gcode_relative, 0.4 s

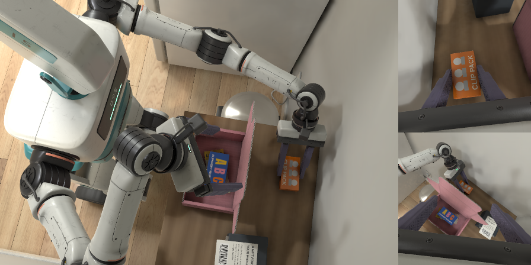R 446 -111 413, 53 25 -81, 55 -83 10, 120. L 655 -26 41, 8 -64 -77, -99 -12 0, 54. Base. Camera 432 -291 1262, -6 25 -97, 97 24 1

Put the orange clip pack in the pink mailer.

T2 G91 G1 X-14.7 Y22.6 Z82.6 A-1.1 B-0.5 C0.7 S50.3
